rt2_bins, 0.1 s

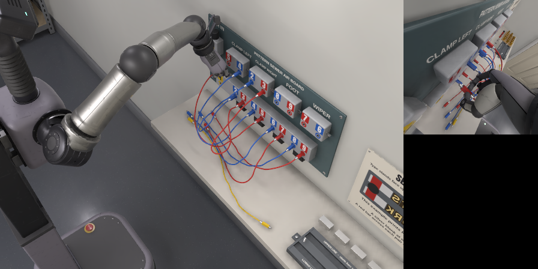R 610 -98 260, 27 34 -90, 4 -94 -34, 1, tips 16 29 90, 17 47 91, 5 38 53, -9 37 47. Base. Camera -62 -953 1269, 36 52 -77, 80 -60 -4

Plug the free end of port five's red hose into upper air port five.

0 128 128 128 128 128 128 255 128 128 128 128 128 128 128 128 128 128 128 128 128 128 128
